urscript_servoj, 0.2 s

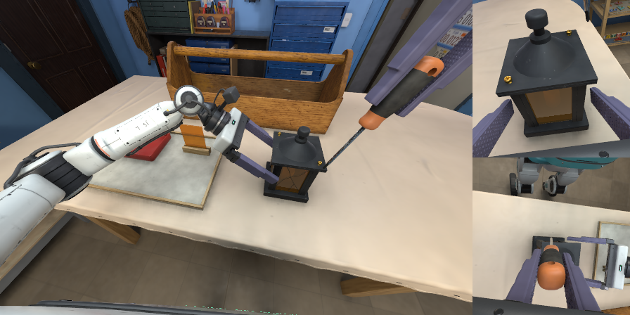R joints 137 50 -102 91 -42 103 -119, 382 -206 307, -9 30 -95, 20 94 28, 33. L joints 67 27 -63 94 -75 63 -43, 453 -78 96, -11 -81 -57, -99 13 0, 122. Torso joints 396. Base. Camera 150 5 416, 69 4 -72, 6 -100 0
servoj([2.3886, 0.8657, -1.7788, 1.5935, -0.7306, 1.8029, -2.0791]) # right
rq_move(190) # right
servoj([1.1625, 0.4785, -1.0939, 1.6359, -1.3064, 1.1077, -0.7471]) # left
rq_move(12) # left
set_torso([0.396])
set_base([0.000, 0.000, 0.0000])

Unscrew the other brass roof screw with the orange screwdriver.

servoj([2.3903, 0.9871, -1.7927, 1.6366, -0.6971, 1.7544, -1.9136]) # right
rq_move(255) # right
servoj([1.1986, 0.5388, -1.0459, 1.6494, -1.2423, 1.1749, -0.7531]) # left
set_base([0.000, 0.000, -0.0001])
